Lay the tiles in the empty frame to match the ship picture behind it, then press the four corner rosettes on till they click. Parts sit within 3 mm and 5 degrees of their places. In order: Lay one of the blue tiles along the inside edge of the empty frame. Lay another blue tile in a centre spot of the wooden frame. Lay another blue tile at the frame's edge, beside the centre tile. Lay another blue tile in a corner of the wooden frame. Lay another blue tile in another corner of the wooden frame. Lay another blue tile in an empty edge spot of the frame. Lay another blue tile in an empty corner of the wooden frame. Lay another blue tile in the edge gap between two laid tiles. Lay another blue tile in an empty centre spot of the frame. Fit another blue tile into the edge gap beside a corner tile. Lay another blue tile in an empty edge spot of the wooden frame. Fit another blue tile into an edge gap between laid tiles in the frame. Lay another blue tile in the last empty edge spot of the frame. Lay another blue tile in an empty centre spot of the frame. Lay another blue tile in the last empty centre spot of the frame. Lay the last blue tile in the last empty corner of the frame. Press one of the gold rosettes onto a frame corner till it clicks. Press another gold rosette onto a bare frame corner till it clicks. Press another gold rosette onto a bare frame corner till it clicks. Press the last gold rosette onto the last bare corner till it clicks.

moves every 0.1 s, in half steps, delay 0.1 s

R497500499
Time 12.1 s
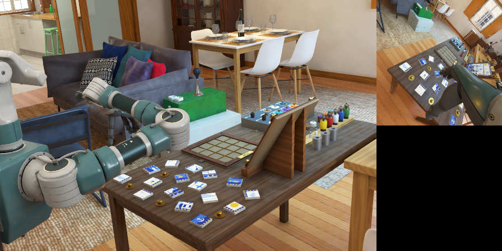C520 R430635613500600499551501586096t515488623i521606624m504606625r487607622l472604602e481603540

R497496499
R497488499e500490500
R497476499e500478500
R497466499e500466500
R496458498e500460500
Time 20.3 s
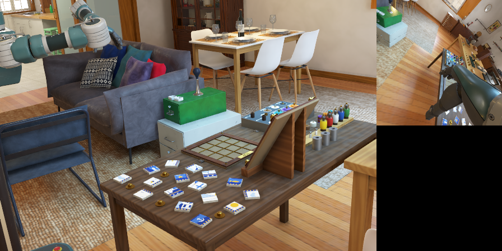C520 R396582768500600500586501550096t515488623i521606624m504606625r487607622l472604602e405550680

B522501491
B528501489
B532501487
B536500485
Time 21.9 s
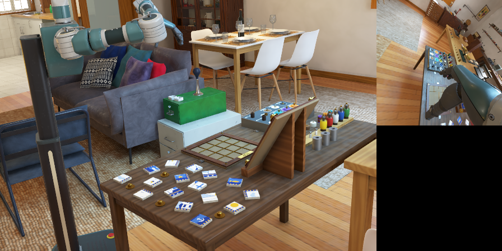C520 R471582774499600500595501532096t515488623i521606624m504606625r487607622l472604602e460550686

B556500476
B554500476
B553500477
B551500479
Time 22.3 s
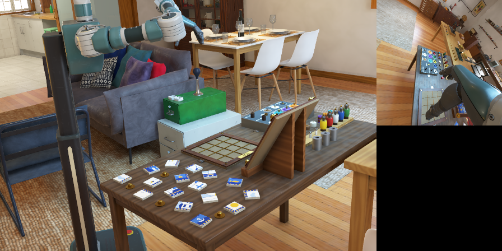C520 R496582773499600500597501525096t515488623i521606624m504606625r487607622l472604602e478550686

B548500480
B545500481
B542500482
B538500484
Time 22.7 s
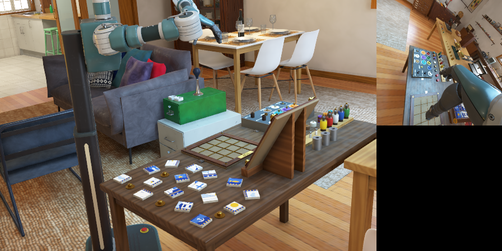C520 R516582771499600500598501520096t515488623i521606624m504606625r487607622l472604602e494550684

B534500485
B530500487
B526500489
B521500491
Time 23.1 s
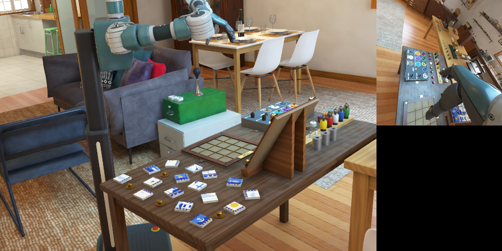C520 R532582768499600500599501516096t515488623i521606624m504606625r487607622l472604602e508550682

B516500493
B511500495
hold
hold
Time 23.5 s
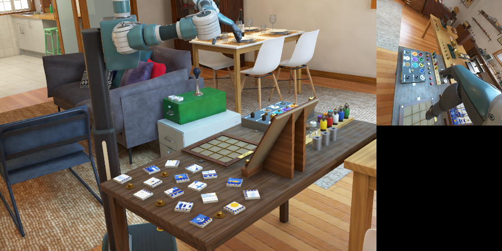C520 R537582767499600500599501514096t515488623i521606624m504606625r487607622l472604602e512550681

hold
hold
hold
hold
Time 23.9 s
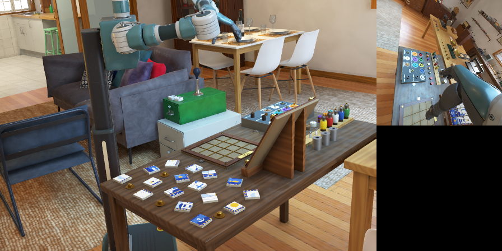C520 R537582767499600500599501514096t515488623i521606624m504606625r487607622l472604602e512550681

E493502
E471507
E438515
R496498502 E403524
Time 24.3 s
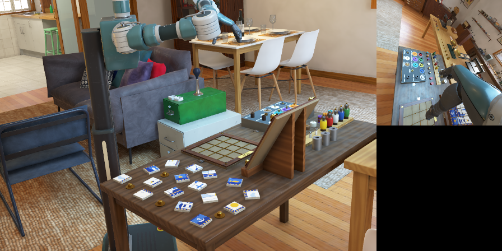C520 R537582767499600500599501514096t515488623i521606624m504606625r487607622l472604602e512550681

E374531
E357535
E355535
E368532
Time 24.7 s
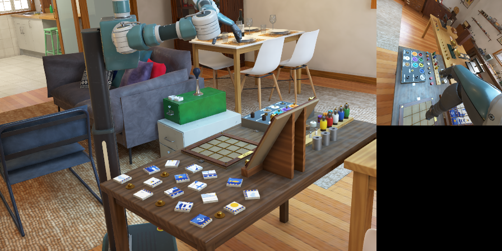C520 R537582766499600500599501514096t515488623i521606624m504606625r487607622l472604602e512550681

E394526
E431517
hold
hold
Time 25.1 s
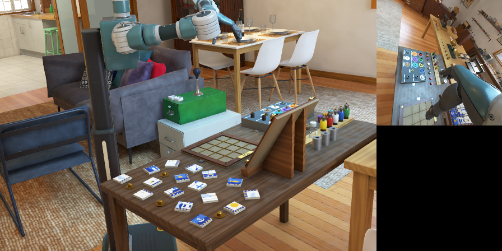C520 R537582766499600500599501514096t515488623i521606624m504606625r487607622l472604602e512550681

hold
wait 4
R497500503
R495504506503500503500
R492508509510502506500e499510492
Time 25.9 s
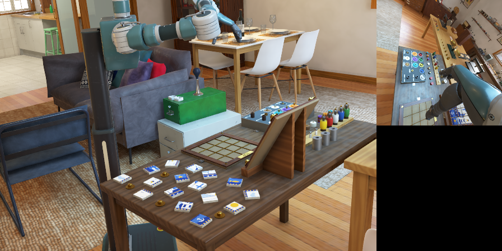C520 R537582767499600500599501514096t515488623i521606624m504606625r487607622l472604602e512550681

R490514512518504510500e497510485
R485516514524506515500e495512478
R480520520530508520500e495518478
R478522523536512526500e493520471
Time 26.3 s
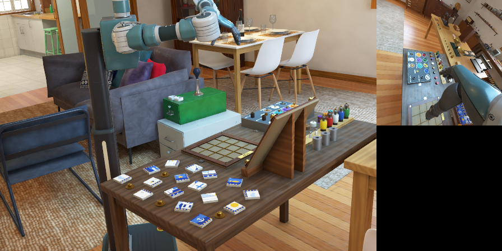C520 R535585769493599510599506512096t515488623i521606624m504606625r487607622l472604602e512552679

R474522528541516532500e492520467
R471518528547520538500e490526465
R467512529552522544500e487530457
R465504528556528551500e484534454
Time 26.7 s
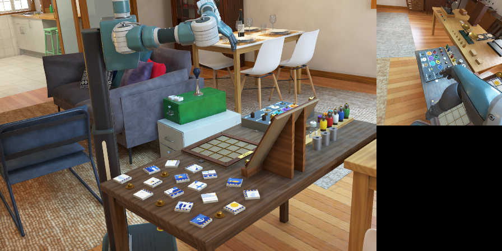C520 R530588775475589538597525506096t515488623i521606624m504606625r487607622l472604602e510556673

R468496525560532559500e482536450
R473484522563538565500e476534448
R481474516565542572500e472534444
R489464507566546577500e469534447
